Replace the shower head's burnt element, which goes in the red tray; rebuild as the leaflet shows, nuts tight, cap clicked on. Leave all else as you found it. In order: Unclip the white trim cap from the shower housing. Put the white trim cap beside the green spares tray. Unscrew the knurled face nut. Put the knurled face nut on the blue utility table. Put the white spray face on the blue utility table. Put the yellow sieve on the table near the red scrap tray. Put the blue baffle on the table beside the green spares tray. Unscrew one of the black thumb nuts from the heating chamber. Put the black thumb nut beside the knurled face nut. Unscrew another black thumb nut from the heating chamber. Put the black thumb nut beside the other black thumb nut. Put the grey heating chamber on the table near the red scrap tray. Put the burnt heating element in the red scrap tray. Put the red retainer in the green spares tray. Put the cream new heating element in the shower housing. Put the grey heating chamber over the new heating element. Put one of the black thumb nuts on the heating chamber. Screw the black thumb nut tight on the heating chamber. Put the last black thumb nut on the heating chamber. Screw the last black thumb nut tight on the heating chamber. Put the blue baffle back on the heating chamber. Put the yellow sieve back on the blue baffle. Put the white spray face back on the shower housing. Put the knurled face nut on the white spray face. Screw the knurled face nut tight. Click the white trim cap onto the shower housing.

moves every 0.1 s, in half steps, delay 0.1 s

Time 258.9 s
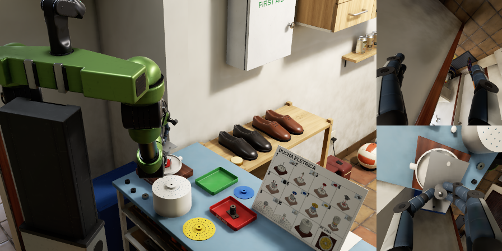C530 R469771690500600496456497410013t500485644i512515646m488515646e464740593 L289758729479588543463533413126t500575645i512426647m488426647e338727643

hold
R501514497
R501532497
R501546497
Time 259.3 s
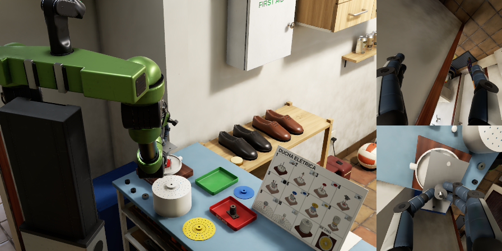C530 R469772690500600497456497410013t500485644i512515646m488515646e464740593 L289758729479588543463533413126t500575645i512426647m488426647e338727643

R501550497
R501542497
R502536496
R502526496
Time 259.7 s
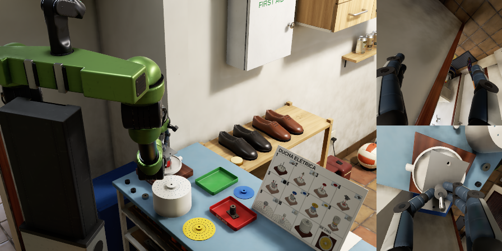C530 R469780690500600496456497410013t500485644i512515646m488515646e464740591 L289758729479588543463533413126t500575645i512426647m488426647e338727643

R502518496
R501510497
R501504497
hold
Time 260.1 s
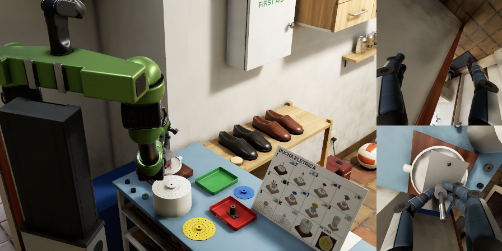C530 R469783690500600496456497410013t500485644i512515646m488515646e464741591 L289758729479588543463533413126t500575645i512426647m488426647e338727643

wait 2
R501504497i500491496
R501512497
R502514496
R502514496
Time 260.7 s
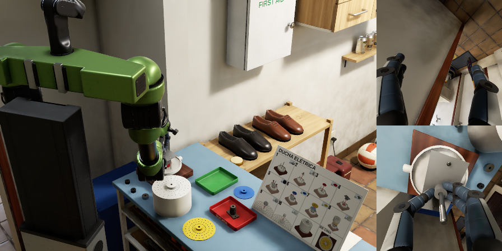C530 R469784690500600496456497410013t500485644i512515646m488515646e464741590 L289758729479588543463533413126t500575645i512426647m488426647e338727643

hold
hold
hold
Rt500507498i500493497m500494498
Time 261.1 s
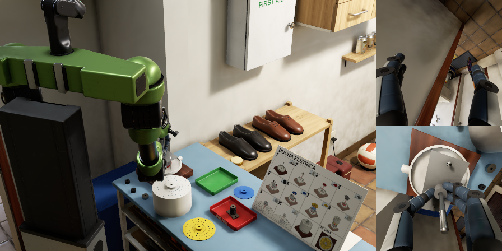C530 R469786690500600497456497410013t500485644i512515646m488515646e464741590 L289758729479588543463533413126t500575645i512426647m488426647e338727643

Rt500502499i500498499m500498499
Rt500499500i500501500m500501500
Rt500498500i500502500m500502500
Rt500497500i500503500m500503500
Rt500496500i500504500m500504500
Rt500492501i500507500m500508500
R502500499t500491501
Rt500490502i500504501
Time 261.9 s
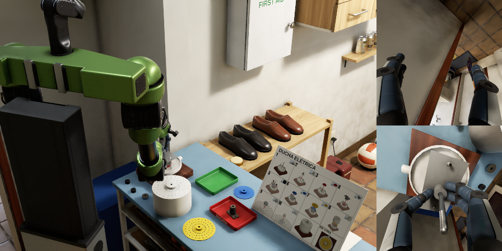C530 R469786690500600497456497410025t500479644i512521646m488521646e464741590 L289758729479588543463533413126t500575645i512426647m488426647e338727643

Rt500492502m500502501
R501498497t500493502
R501478497m500499500
R501450497
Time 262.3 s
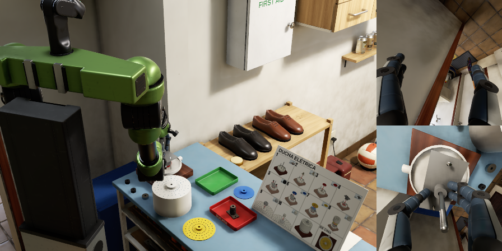C530 R469785690500600497456497410035t500473646i512524647m488525647e464741590 L289758729479588543463533413126t500575645i512426647m488426647e338727643

R502410499t500499500
R498382497t500504500i500501500m500501500
R485376491500498500500t500504499m500501500
R466392483500496500500t500504499
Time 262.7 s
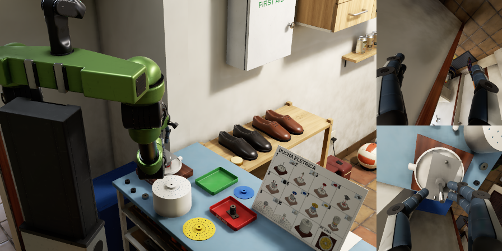C530 R469773690500600497456497410036t500471646i512524647m488524647e464740592 L289758729479588543463533413126t500575645i512426647m488426647e338727643

R438450472500494500500
R415512465500492500500
R400562460500490500500
R395586459503488501500
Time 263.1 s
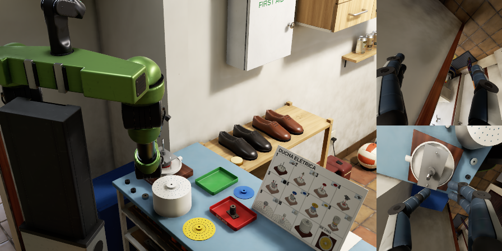C530 R459765687500600497459497409034t500474645i512525647m488525647e462740593 L289758729479588543463533413126t500575645i512426647m488426647e338727643

R395596459503486501500
R395600459503486501500
R397602458503486501500
R398604460504486502500
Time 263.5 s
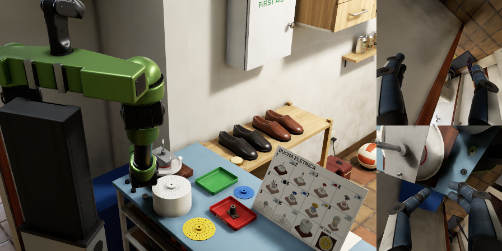C530 R442780681501600498466499406034t500474645i512525647m488525647e457743584 L289758729479588543463533413126t500575645i512426647m488426647e338727643

R410604464504488502500
R425604469503490501500
R447592479
R467576485503496501500
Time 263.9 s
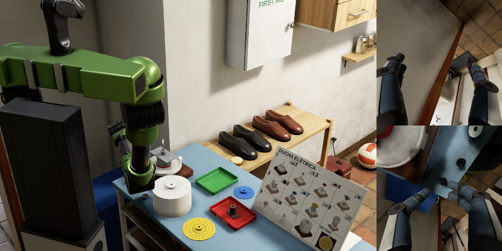C530 R428797676501600499472500404034t500474645i512525647m488525647e454745579 L289758729479588543463533413126t500575645i512426647m488426647e338727643

R485550491
R496526493501498502500
hold
hold
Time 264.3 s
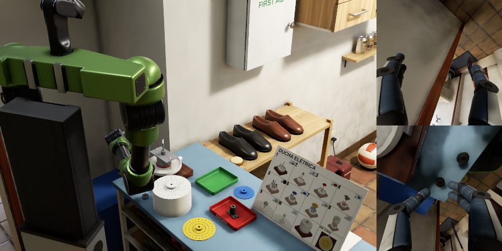C530 R425805675500600500473500404034t500474645i512525647m488525647e453745578 L289758729479588543463533413126t500575645i512426647m488426647e338727643

hold
hold
R502520499
R500540500
R499552498
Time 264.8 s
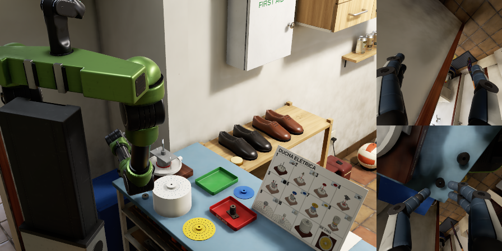C530 R425806675500600500473500404034t500474645i512525647m488525647e454745578 L289758729479588543463533413126t500575645i512426647m488426647e338727643

R499548498
R501538497
R501528497
R501518497
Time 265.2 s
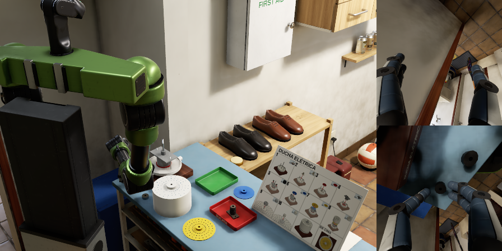C530 R425814675500600500473500404034t500474645i512525647m488525647e453745579 L289758729479588543463533413126t500575645i512426647m488426647e338727643

R501512497
hold
hold
hold
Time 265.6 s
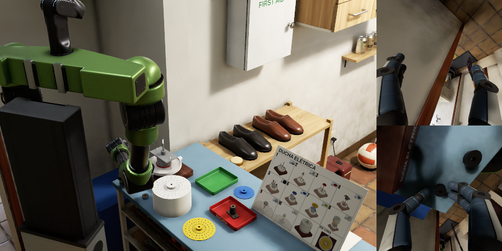C530 R425816675500600500473500404034t500474645i512525647m488525647e453745579 L289758729479588543463533413126t500575645i512426647m488426647e338727643

Rt500504500i500495500m500496500
Ri500494500m500495500
Rt500504500
Rt500504500i500494500m500495500
Rt500504500i500494500m500495500
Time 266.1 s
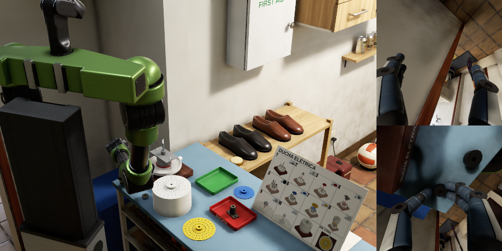C530 R425816675500600500473500404025t500478645i512520647m488520647e453745579 L289758729479588543463533413126t500575645i512426647m488426647e338727643

Rt500504500i500494500m500495500
Rt500504500i500494500m500495500
Rt500499500i500494499m500495500
Rt500501500i500498499m500499500
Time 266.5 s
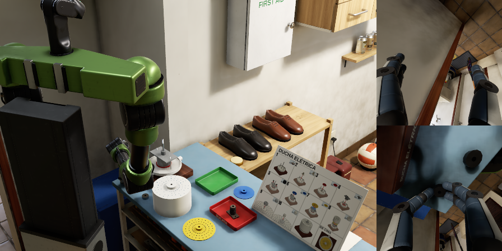C530 R425816675500600500473500404017t500481646i512514647m488516647e453745579 L289758729479588543463533413126t500575645i512426647m488426647e338727643

Rt500505498i500496498m500497498
Rt500511496i500494497m500495497
Rt500512495i500492497m500493497
Rt500511496
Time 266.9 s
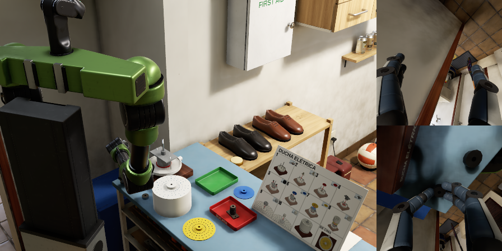C530 R425816675500600500473500404015t500482645i512513647m488515646e453745579 L289758729479588543463533413126t500575645i512426647m488426647e338727643

hold
R502496499t500509497
R502494499i500491497
hold
R502494496
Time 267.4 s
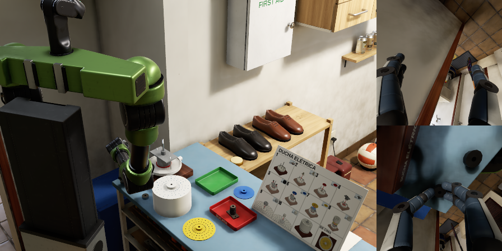C530 R425816675500600500473500404014t500483644i512513647m488515646e453745579 L289758729479588543463533413126t500575645i512426647m488426647e338727643

R502494496
R502492496
R501488497
R501482497
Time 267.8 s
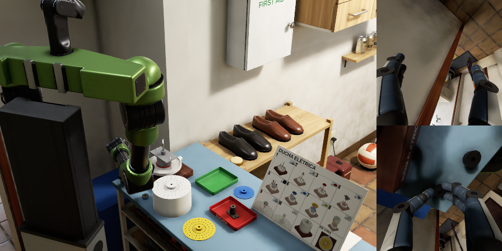C530 R425815675500600500473500404014t500483644i512513647m488515646e453745579 L289758729479588543463533413126t500575645i512426647m488426647e338727643

R501476497
R501470497
R501468497
R501474497
